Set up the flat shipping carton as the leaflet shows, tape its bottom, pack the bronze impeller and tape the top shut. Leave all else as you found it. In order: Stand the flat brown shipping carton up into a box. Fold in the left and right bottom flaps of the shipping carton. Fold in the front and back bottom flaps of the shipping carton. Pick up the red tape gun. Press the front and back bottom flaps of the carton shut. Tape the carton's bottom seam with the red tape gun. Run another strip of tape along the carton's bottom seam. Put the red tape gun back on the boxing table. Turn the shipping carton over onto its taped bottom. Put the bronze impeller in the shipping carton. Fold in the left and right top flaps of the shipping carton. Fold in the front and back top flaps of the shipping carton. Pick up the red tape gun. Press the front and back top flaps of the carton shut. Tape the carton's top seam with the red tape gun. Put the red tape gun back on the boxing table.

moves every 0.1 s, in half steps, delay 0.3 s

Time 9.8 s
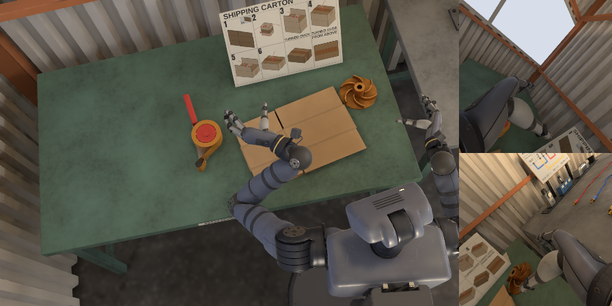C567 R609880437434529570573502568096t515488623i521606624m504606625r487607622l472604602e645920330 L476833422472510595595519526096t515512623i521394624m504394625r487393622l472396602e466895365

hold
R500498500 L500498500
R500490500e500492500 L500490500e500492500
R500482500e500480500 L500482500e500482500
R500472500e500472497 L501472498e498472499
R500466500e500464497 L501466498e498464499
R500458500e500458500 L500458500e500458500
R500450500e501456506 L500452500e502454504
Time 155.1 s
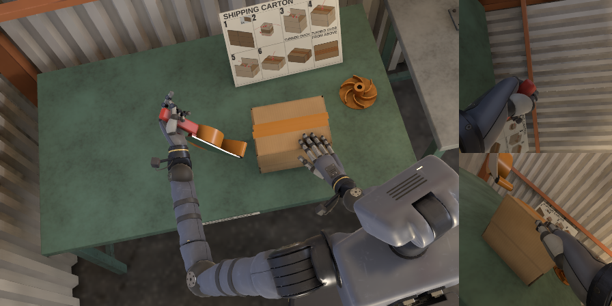C567 R528885393478588543458452577031t556604574i527645595m504654600r482646597l460623585e631847356 L429814424546453575573472438000t522425602i521419628m507466572r491473568l478473593e446829297

Ri499494507r501492508l501498503 L595442514504508517500
L596442512504508517500
Ri499494506 L596442512504508517500
L595444514504508517500
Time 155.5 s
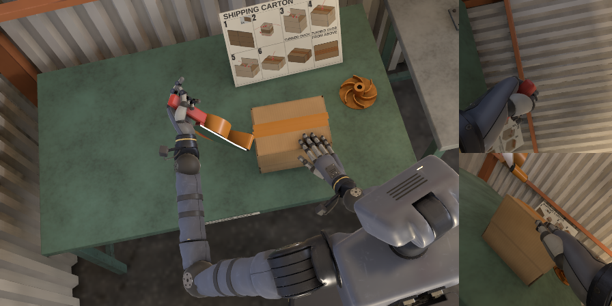C567 R528885393477588543458452577030t556604574i527644596m504654601r482645597l460623585e631847356 L442799425553456572573481434000t522425602i521419628m507466572r491473568l478473593e445828297

Rr502493507l500498501 L597450515503506518500
Ri500494506 L599464515502506520500
L604480516499504520500
L605494517498502522500e522512539
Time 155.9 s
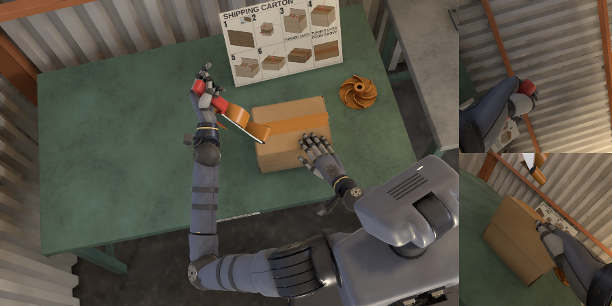C567 R528885393477588543458452577030t556604574i527644597m504653602r482644598l460623586e631847356 L463786427563460567571493430000t522425602i521419628m507466572r491473568l478473593e448830303

L605504517497500523500
L597506515495500522500
L574506511496500517500
L545504508497500510500
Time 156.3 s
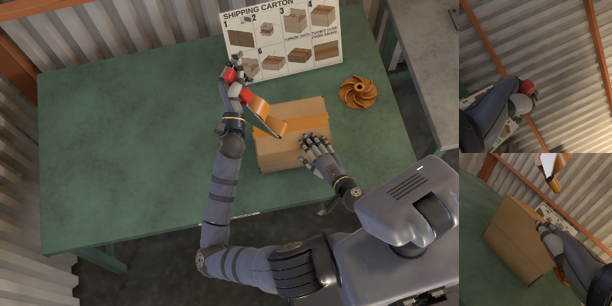C567 R528885393477587543458452577029t556604574i527643597m504653602r482644598l460622585e631847356 L486782429570469565569504428000t522425602i521419628m507466572r491473568l478474593e453833311

Ri499494507 L519502505498502506500
hold
Rr501494507 L499500502
Li499517499l501504496
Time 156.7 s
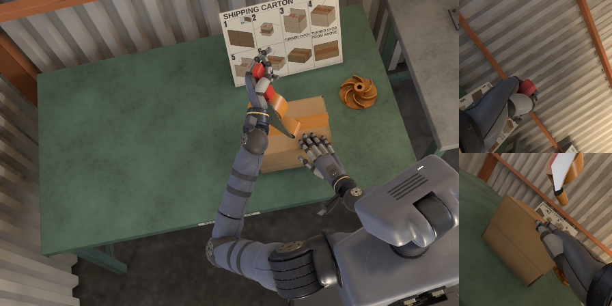C567 R528885393477587543458452577029t556604574i527643597m505653602r483644598l460622585e631847356 L502783431572479565568512428000t522425602i522419628m507466572r491473568l478474593e459836317

Ri499494506 L500500503t506490488i500501499m498498495r500497498l502496501
Rr501494506 Lt509494493i500516499l502494502
Lt509494493i501516499m498499495
Rl500499502 Lt508494492i501516499r500498498l500498500
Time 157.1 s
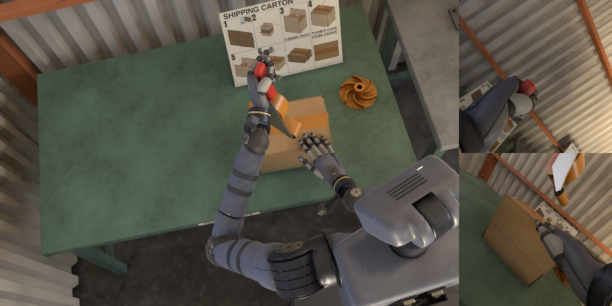C567 R528885393477587543458452577030t556604574i527644597m504653602r482645598l460622585e631847356 L503783431573479565568512427000t522425602i521418628m507466572r491473568l478474592e458835318

Lt508491490i500516499l501498500
Rm500495506 Lt507490488
Lt506488485i498515498r500498498l501497501
Lt506486484
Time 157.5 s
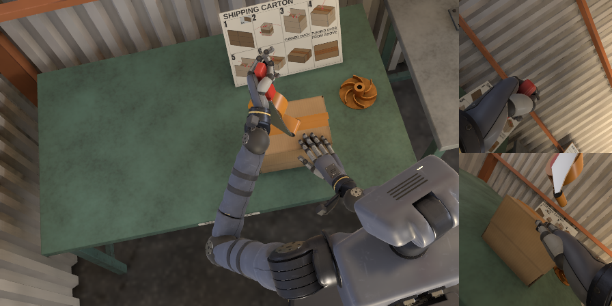C567 R528885393477587543458452577030t556604574i527644597m504653602r482645598l460623585e631847356 L503783431573479565568512427000t529426602i525420627m505464571r491470569l479469594e458835318

Ri499494507m500495505 Lt501486484i499508499
Rm500496505 Lt497487486i500503500l501500500
hold
Ri499494506m500495505
